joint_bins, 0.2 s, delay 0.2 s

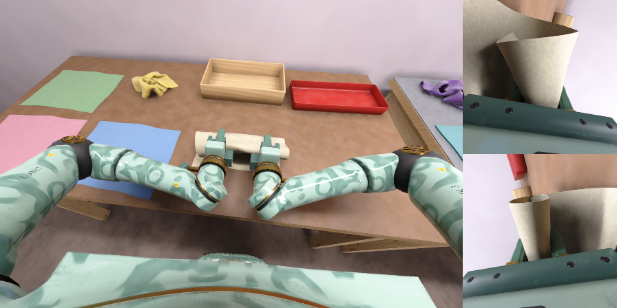R joints 72 25 -108 123 33 -135 65, 486 -86 58, 95 -8 -31, -31 2 -95, 28. L joints 69 25 -104 121 18 -118 49, 497 55 58, 95 -6 -30, 30 -1 95, 35. Torso joints 259. Base. Camera 169 4 479, 54 3 -84, 6 -100 0

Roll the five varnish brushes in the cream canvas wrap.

127 127 126 125 123 126 131 58 128 126 124 124 122 126 133 73 128 128 128 128
